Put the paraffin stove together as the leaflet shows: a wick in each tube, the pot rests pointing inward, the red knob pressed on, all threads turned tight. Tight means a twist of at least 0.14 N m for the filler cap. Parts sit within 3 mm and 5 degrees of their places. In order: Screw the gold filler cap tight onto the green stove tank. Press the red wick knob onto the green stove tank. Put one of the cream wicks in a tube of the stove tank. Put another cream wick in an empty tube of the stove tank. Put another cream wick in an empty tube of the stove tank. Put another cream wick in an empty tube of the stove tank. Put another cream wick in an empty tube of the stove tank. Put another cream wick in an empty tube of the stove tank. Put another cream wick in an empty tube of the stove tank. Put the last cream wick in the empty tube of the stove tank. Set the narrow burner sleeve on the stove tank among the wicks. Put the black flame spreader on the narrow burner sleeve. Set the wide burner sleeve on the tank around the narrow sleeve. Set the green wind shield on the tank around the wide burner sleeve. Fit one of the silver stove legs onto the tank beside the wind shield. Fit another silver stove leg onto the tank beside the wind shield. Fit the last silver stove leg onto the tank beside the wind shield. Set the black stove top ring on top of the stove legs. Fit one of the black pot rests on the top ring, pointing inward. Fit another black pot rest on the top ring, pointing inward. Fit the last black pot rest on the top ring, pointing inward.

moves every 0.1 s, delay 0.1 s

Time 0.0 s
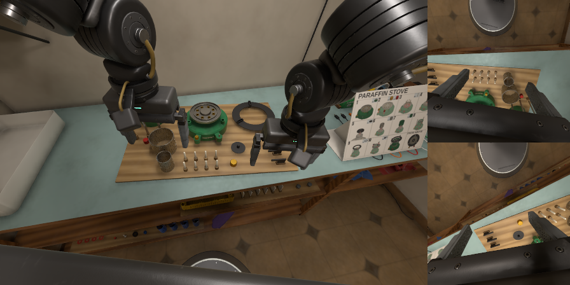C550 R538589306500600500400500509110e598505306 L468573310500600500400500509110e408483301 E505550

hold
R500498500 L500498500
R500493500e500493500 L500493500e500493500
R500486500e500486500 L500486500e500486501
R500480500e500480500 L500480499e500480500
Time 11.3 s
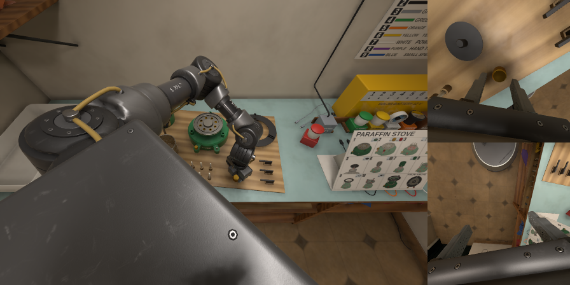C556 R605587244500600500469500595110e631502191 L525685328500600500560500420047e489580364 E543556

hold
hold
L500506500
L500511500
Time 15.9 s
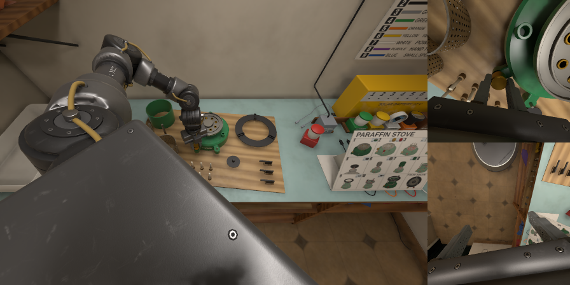C556 R605587244500600500469500595110e632502191 L477677364500600500589500545029e430568370 E543556

hold
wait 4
L500500500500522500506
L500500500500545500500
L500500500500554500500
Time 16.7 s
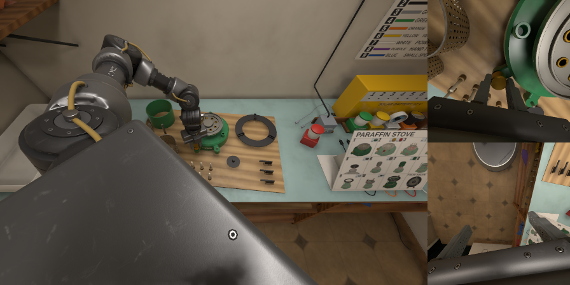C556 R605587244500600500469500595110e632502191 L477677364500600500597500525029e430568370 E543556

L500500500500555500500e504495502
L500500500500555500500
L500500500500554500500
L501500500500554500500
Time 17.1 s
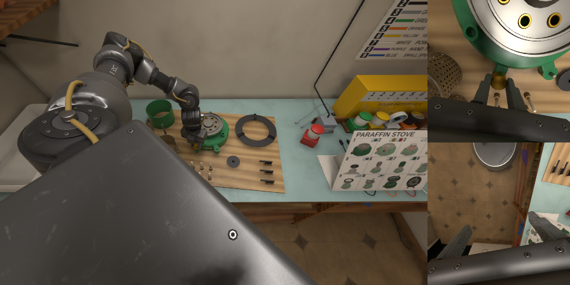C556 R605587244500600500469500595110e632502191 L477677364500600500585500448029e431566371 E543556

L501500500500555500500e503495502
L501500500500555499500
L501500500500555499500e499499500
L501500500500555500500
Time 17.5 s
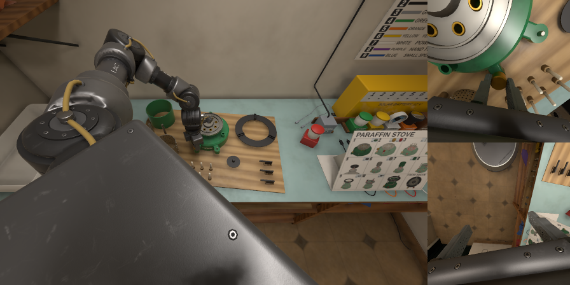C556 R605587244500600500469500595110e632502191 L477677364500600500531500405029e432565371 E543556

L501500500500555500500
L501500500500555500500e497502499
L501500500500555500500
L501500500500555500500
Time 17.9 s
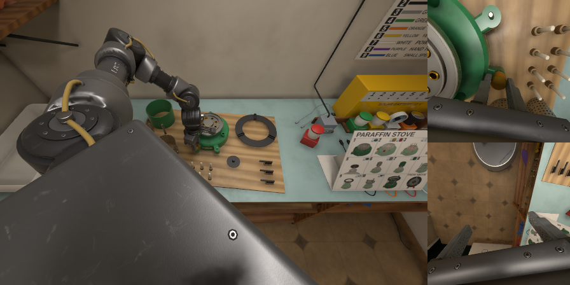C556 R605587244500600500469500595110e632502191 L477677364500600500453500412029e432565371 E543556

L501500499500551500500
L500500499500532500500
L500500499500512500500
hold
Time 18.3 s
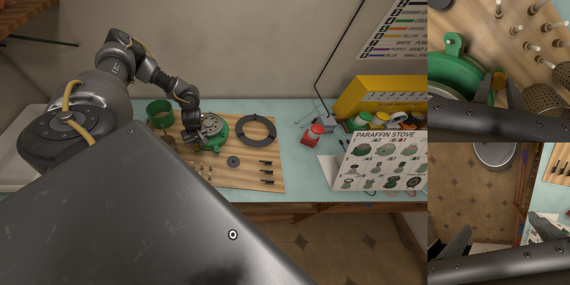C556 R605588244500600500469500595110e632502191 L477677364500600500408500461029e433565371 E543556

hold
L501500499499500499510
L501500499499500500508
L501500500500500500500
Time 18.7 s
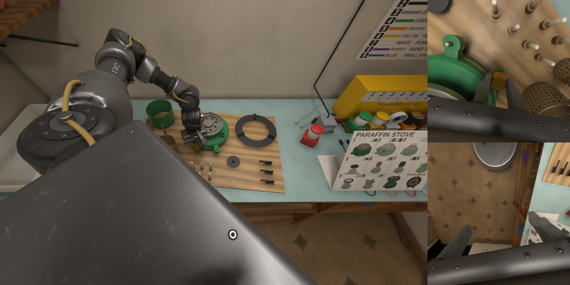C556 R605588244500600500469500595110e632502191 L477677364500600500407500463029e433565371 E543556

hold
L499500500500496500500
L499500499500476500500
L499500500500454500500e497502499
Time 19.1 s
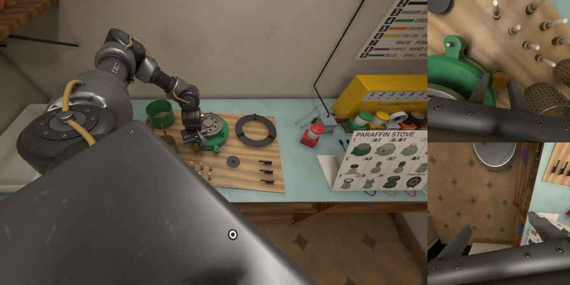C556 R605588244500600500469500595110e632502191 L477677365500600500408500461037e432565371 E543556

L500500500500442500500
L500500500500440500500
L500500500500441500500
L500500500500441500500e496503499
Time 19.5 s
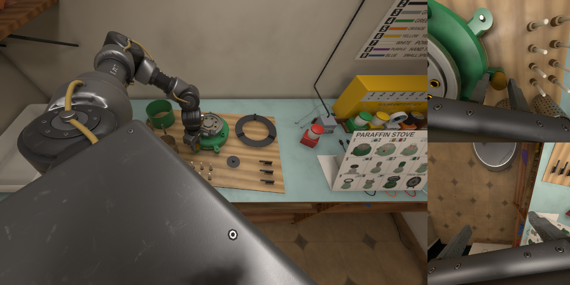C556 R605588244500600500469500595110e632502191 L477678364500600500471500404037e430567370 E543556

L500499500500441500500
L500499499500442500500
L500500499500441500500
L500500500500441500500e499502499
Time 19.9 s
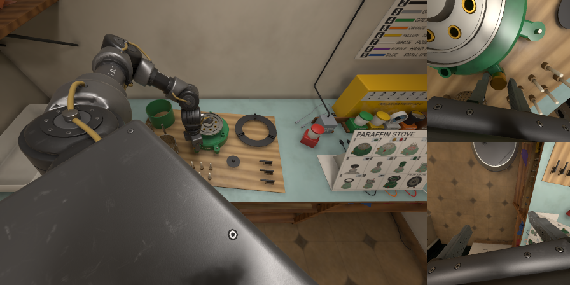C556 R605587244500600500469500595110e632502191 L477677364500600500545500411037e429568370 E543556

L500500501500441500500
L500500501500441500500
L500500500500441500500
L500500500500442500500
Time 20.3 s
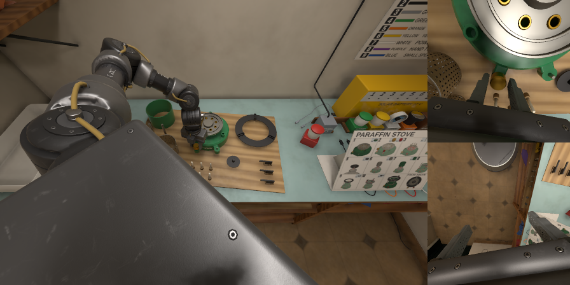C556 R605587244500600500469500595110e632502191 L477677365500600500599500487037e428570369 E543556

L500500499500440500500e498503499
L500500499500441500500
L500500499499441500500
L500500500499441500500
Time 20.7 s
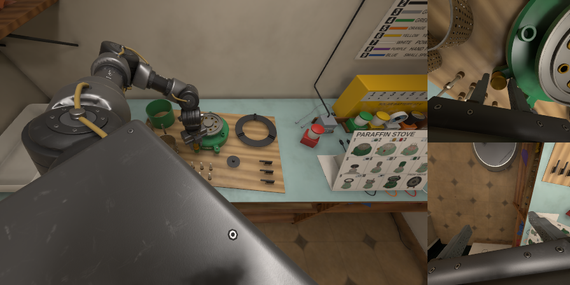C556 R605587244500600500469500595110e632502191 L477677364500600500580500560037e427571368 E543556

L500500500500442500500e499502499
L500500500500441500500
L500499500500442500500
L500500500500441500500
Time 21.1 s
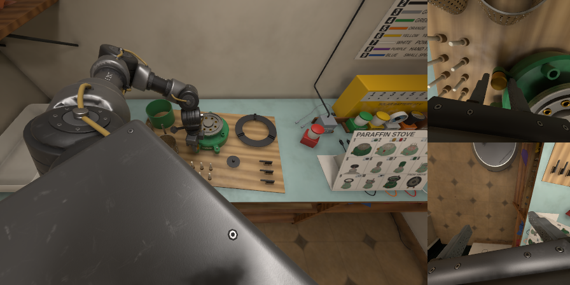C556 R605587244500600500469500595110e632502191 L477677364501600500496500600037e426574367 E543556

L500500500499440500500
L500500500499440500500e499502499
L500500500500441500500
L500500500500445500488
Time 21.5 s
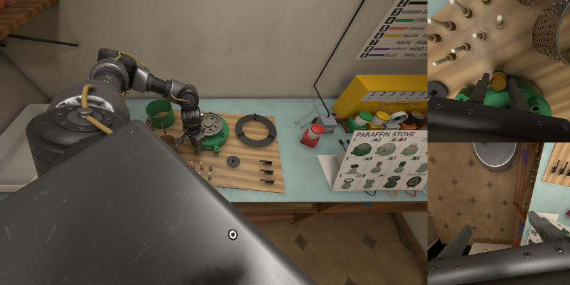C556 R605587244500600500469500595110e632502191 L477677364500600499427501569037e425575367 E543556

L500500499500465500500
L500500500500487500500
hold
L500500500500504500500
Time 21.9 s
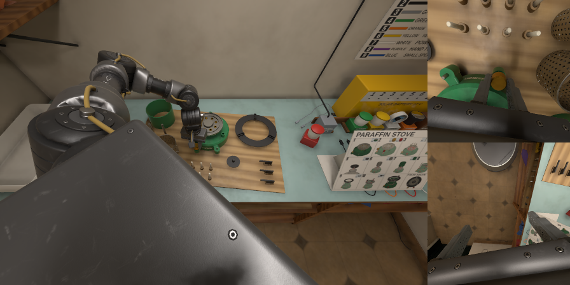C556 R605587244500600500469500595110e632502191 L477677364500600500403500523030e424576366 E543556

L500500500500524500500
L500500500500547500500e504494503
L500500500500557500500
L500500500500560500500
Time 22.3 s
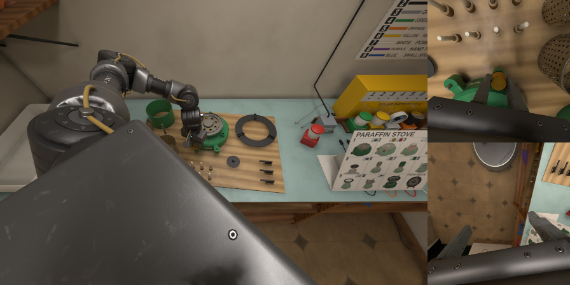C556 R605587244500600500469500595110e632502191 L477677364500600500416500554029e425575367 E543556

L500500500500560500500
L500500500500560500500
L500500500500559500500
L500500500501560500500e503496502
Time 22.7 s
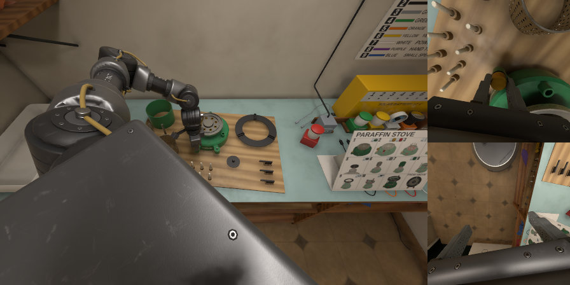C556 R605587244500600500469500595110e632502191 L477677364500600499499501600029e426574367 E543556

L501500500501559500500
L501500500500559500500
L500500500500560500500e503493503
L500500500500560499500
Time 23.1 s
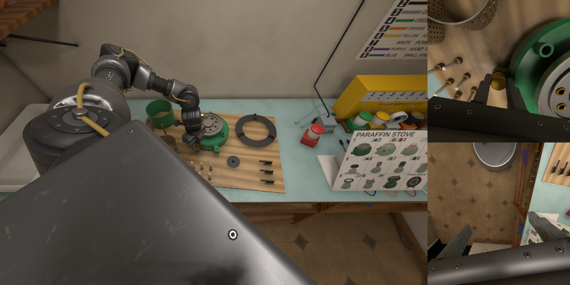C556 R605587244500600500469500595110e632502191 L477677365500600500568500573029e427572368 E543556

L500500500500560500500
L500500500500559500500
L500500500500559499500
L500500500500560499500
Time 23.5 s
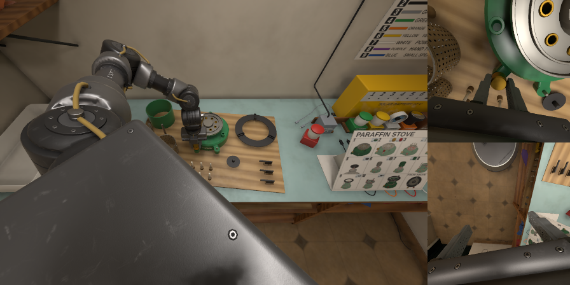C556 R605587244500600500469500595110e632502191 L477678365500600499600500494029e428570369 E543556

L500500500501560500500e504493503
L500500500501560500500
L500500500500559500500
L500500500500560500500
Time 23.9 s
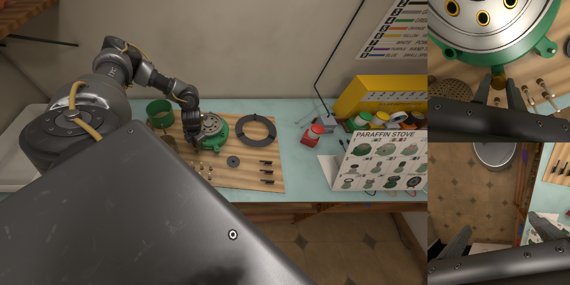C556 R605587244500600500469500595110e632502191 L477678365500600500550500413029e430568370 E543556

L500500500500560500500
L500500500500559500500e504495502
L500500500500559500500
L500500500500560500500
